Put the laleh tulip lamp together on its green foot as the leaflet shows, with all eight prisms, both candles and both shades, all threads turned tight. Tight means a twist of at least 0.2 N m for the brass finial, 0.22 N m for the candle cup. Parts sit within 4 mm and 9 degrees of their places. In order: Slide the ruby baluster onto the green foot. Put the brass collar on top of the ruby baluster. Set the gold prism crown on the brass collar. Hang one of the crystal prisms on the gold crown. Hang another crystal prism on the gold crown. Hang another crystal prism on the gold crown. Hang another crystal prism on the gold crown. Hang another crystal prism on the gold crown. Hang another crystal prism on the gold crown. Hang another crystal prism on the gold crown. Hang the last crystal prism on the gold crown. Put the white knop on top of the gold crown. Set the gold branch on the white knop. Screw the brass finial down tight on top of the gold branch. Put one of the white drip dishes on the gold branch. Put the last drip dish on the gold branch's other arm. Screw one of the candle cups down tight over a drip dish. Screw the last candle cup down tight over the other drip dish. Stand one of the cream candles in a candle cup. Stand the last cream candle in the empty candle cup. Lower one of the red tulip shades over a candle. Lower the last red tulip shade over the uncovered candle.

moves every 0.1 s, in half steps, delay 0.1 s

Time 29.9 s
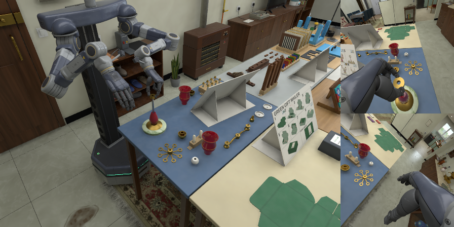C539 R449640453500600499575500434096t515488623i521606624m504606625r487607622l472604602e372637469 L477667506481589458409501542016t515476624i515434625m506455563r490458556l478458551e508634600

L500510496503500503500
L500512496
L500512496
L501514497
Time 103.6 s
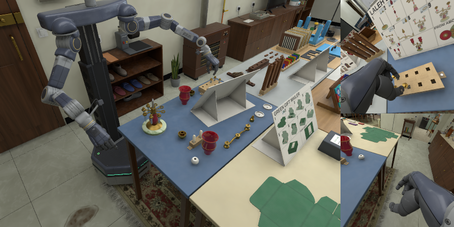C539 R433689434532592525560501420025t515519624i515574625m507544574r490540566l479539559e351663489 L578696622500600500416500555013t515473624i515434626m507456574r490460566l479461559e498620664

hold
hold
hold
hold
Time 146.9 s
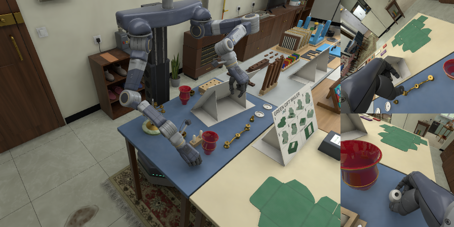C539 R533722438526594523567500426022t515520624i515571625m507544574r490540566l479539559e446671500 L584652486504600502431501572012t515472624i515434625m506457574r490460566l479461560e610594567

Rt501514497i501489497m500500497r500500497
R499498502t501516497i501487497m500500497r500500497l501501498
R499492502500498500500t501515497i501486497m500500497l501501498
R499476502500494500500m500500497r500500497l501501498e493484483
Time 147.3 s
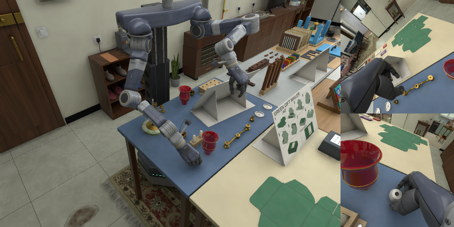C539 R533722438526594523567500426020t515523624i515571625m507544570r490540562l479540556e446671500 L584652486504600502431501572012t515472624i515434625m506457574r490460566l479461560e610594567

R498458504498490499500t501514497m500500497r500500497l500500498e488480478
R492442512500480500500
R482430522500470500500m500500497r500501497l500500498
R474430534500464500500
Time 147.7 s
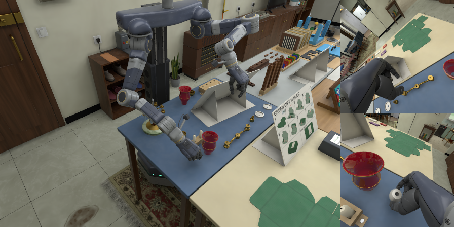C539 R531712439523594525575500434020t515523624i515571625m507544566r490540559l479540553e443668497 L584652486504600502431501572012t515472624i515434625m506457574r490460566l479461560e610593567

R467436544500464500500
R460444552500464500500m500501498r500501499l500501499
R456450556502464501500e469482495
R455456558502464501500e469482495
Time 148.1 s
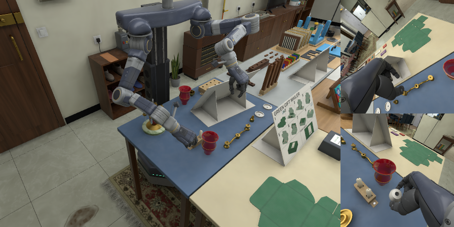C539 R523698449515594530590499457020t515523624i515571625m507544564r490542557l478541552e438666497 L583652486504600502431501572012t515472624i515434625m506457574r490460566l479461560e610593567

R454460560502462501500r499501499e471484499
R453464562502462501500e473486500
R452464561502464501500e474486503
R451464562502464501500e477486502
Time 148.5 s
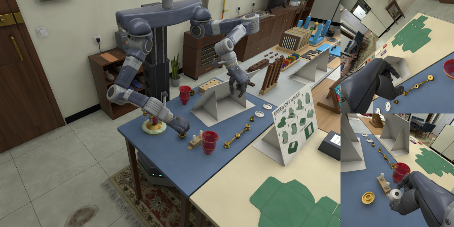C539 R513689462506594533599500483020t515523624i515571625m507545563r490542556l478542551e431664498 L583652486504600502431501572012t515472624i515434625m506457574r490460566l479461560e610593567

R452464563502464501500e478486500
R452464563502464501500e479486498
R452464563502464501500e479484498
R452464563502464501500e477480497
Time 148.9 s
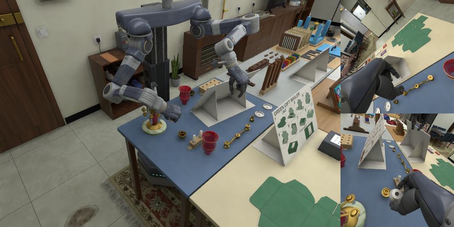C539 R502680475497594533599500510020t515523624i515571625m507545563r490542556l478542551e425662501 L583652486504600502431501572012t515472624i515434625m506457574r490460566l479461560e610594567

R453464562502464501500e462460490
R453464562502464501500e446436482
R452466563502464501500e442422482
R451466565502464501500e445414486
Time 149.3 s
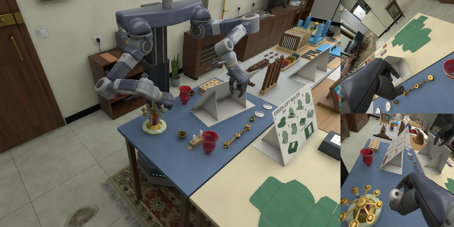C539 R491672489488594531593500537020t515523624i515571625m507545563r490542556l478542551e417655501 L583652486504600502431501572012t515472624i515434625m506457574r490460566l479461560e610594567

R451468565502464501500e451414491
R452474563502466501500e461430498
R458480557503470499500e467440503
R470496541503478499500e480462504
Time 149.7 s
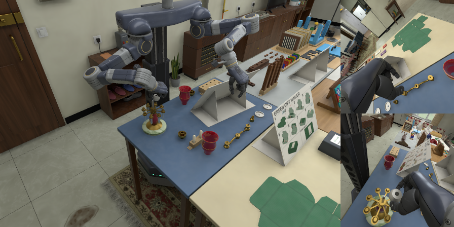C539 R480666502480594527580500560020t515523624i515571625m507545563r490542556l478542551e405639501 L583652486504600502431501572012t515472624i515434625m506457574r490460566l479461560e610594567

R483508525502486501500
R494510513
hold
hold
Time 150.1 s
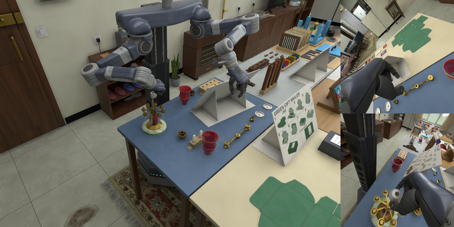C539 R477666506477594526574500567020t515523624i515571625m507545563r490542556l478542551e403636502 L583652486504600502431501572012t515472624i515434625m506457574r490460566l479461560e610593567

Rt499514497
hold
hold
hold
hold
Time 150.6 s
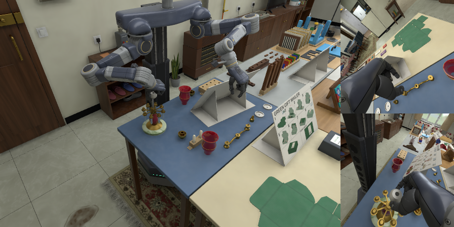C539 R477666506477594526575500567020t514523624i515571625m507545563r490542556l478542551e403636502 L583652486504600502431501572012t515472624i515434625m506457574r490460566l479461560e610593567

R498504504
Rt502514497i502485497
hold
R501500503
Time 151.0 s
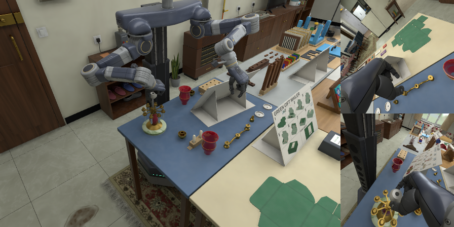C539 R477666506477594526575500567020t514523624i515571625m507545563r490542556l478542551e402636503 L583652486504600502431501572012t515472624i515434625m506457574r490460566l479461560e610593567

R501502503
R497506501
R496508500
R496508500e496482496
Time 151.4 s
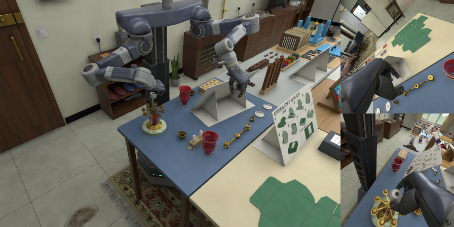C539 R477667506477594526575500567020t515523624i515571625m507545563r490542556l478542551e402636503 L584652486504600502431501572012t515472624i515434625m506457574r490460566l479461560e610593567

R496510503e494474495
R496510503e493476496
R499512502e498482495
R501512503
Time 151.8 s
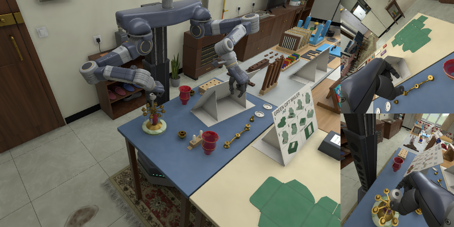C539 R476669506477594526574500567020t515523624i515571625m507545563r490542556l478542551e401633503 L583652486504600502431501572012t515472624i515434625m506457574r490460566l479461560e610593567

R501512503
R501512503
R499512502
R499512502
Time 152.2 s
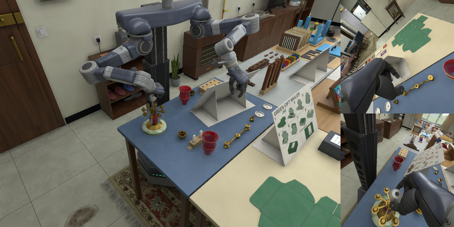C539 R476671506477594526575500567020t515523624i515571625m507545563r490542556l478542551e401633503 L583652486504600502431501572012t515472624i515434625m506457574r490460566l479461560e610593567

R501512503
R501512503
R501510503
hold
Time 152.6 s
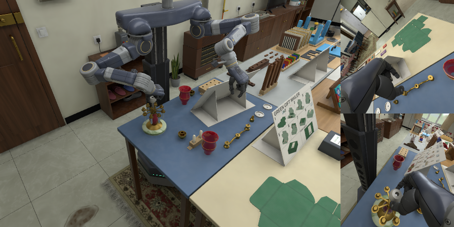C539 R476674506477594526575500567020t515523624i515571625m507545563r490542556l478542551e401635504 L583652486504600502431501572012t515472624i515434625m506457574r490460566l479461560e610593567

hold
hold
R501524503
R501548503
R501552503e503512504
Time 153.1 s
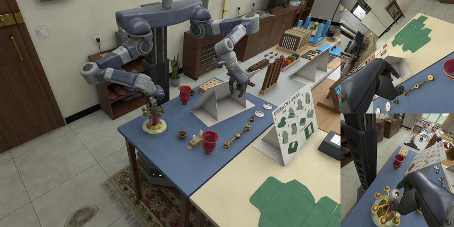C539 R476676506477594526575500567020t515523624i515571625m507545563r490542556l478542551e401636504 L583652486504600502431501572012t515472624i515434625m506457574r490460566l479461560e610593567

R501546503
R501528503
hold
hold
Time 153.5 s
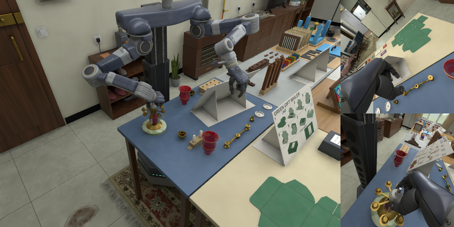C539 R476685506477594526575499567020t516522624i515570625m507545563r490542556l478542551e402639506 L583652486504600502431501572012t515472624i515434625m506457574r490460566l479461560e610593567

hold
R499502502
hold
hold
hold
R501502503
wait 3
Rt499514497i502487497 L504502504
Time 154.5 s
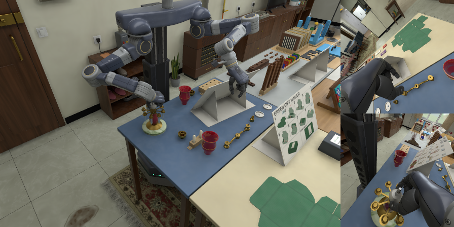C539 R476684506477594526575500567020t516522624i515570625m507545563r490542556l478542551e402639506 L583652486504600502431501572012t515472624i515434625m506457574r490460566l479461560e610594567

R499504502t499507499i501494499 L518506513
R499506502t500499500i500501500 L537510523
Rt500498500i500501500 L560512537e526498556
Rt500497500i500502500 L578514546e530498573
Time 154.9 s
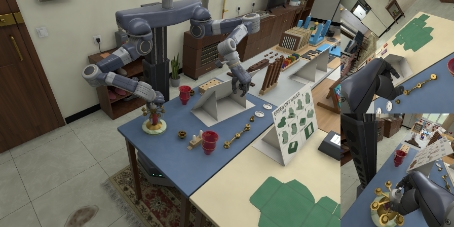C539 R476685506477594526575500567022t516521624i515572625m507545563r490542556l478542551e402639506 L589653489504600502431501572012t515472624i515434625m506457574r490460566l479461560e612594571

R502490501t500496500i500503500 L585516549e527502579
R506476496t500492500i500508500m500499503r500499502l500499502 L586518552e523506579
R517458488500504500500t500494500m500499507r500499504l501497503 L584518551e519506579
R530448484498510499500m500498507r501497505l501498505 L585518549e513506576
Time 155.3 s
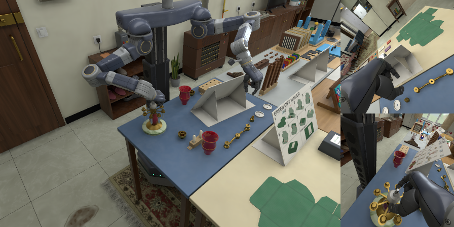C539 R477681505477594526575500566031t516515625i515577625m507544564r490542557l478541552e402638505 L608656499504600502431501572012t515472624i515434625m506457574r490460566l479461560e618596588

R556458481496518498500t499499500m500500506r500499506 L585518549e508504573
R584472480497526496500m500500505 L587518550e504510567
R599486481497528496500r500501503l500500502 L587518550e501510561
R603498482496528498500r500500502 L585518549e498508557
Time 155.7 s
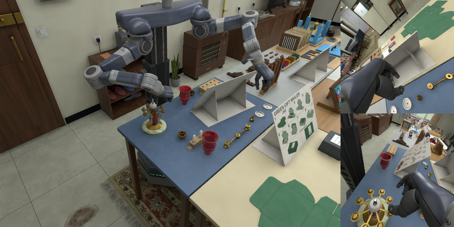C539 R492672500483595527584500554034t515513625i515580625m507543573r490540563l479539557e408636496 L627660510504600502431501572012t515472624i515434625m506457574r490460566l479461560e621599604

R605502483495528497500r500500502l500500502 L583516549e496508552
R605502483495530497500 L579516549e495510545
R605502483495530497500r500500501l500500502 L563514539e495506531
R605502483495530497500 L545510527
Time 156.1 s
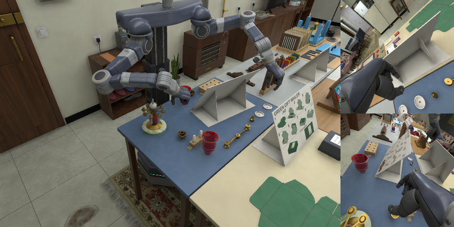C539 R516672496489596527594501535034t515513625i515580625m507543574r490540566l478539559e421636484 L645664520503600502431501572012t515472624i515434625m506457574r490460566l479461560e620602616

R604502481493530496500 L521506515
R604504481493528496500l501500500e576476460 L506502505
R603506482495528497500
R603510482495530497500
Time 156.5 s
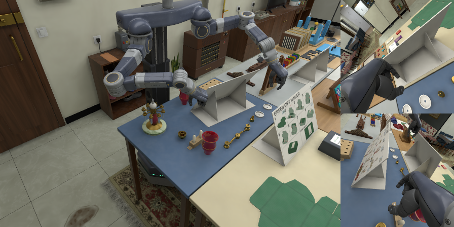C539 R540672492496597525599501514034t515513625i515580625m507543574r490540566l479539560e437633475 L650665523504600502431501572012t515472624i515434625m506457574r490460566l479461560e620604619

R603516482495530497500
R603522482494530499500 L496500503
R600532483494530499500e590482490
R596542483494528499500
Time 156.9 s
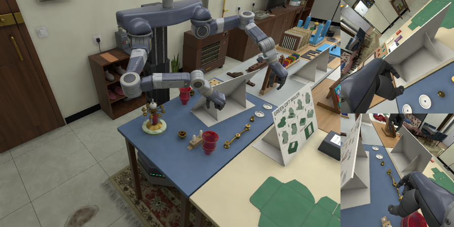C539 R563676488501597523600501492034t515513625i515580625m507543574r490540566l479539560e456631471 L650664523504600502431501572012t515472624i515434625m506457574r490460566l479461560e620603619

R589554482491528500500
R584564484493530501500
R579572486494530499500
R572580487493530501500e578516528
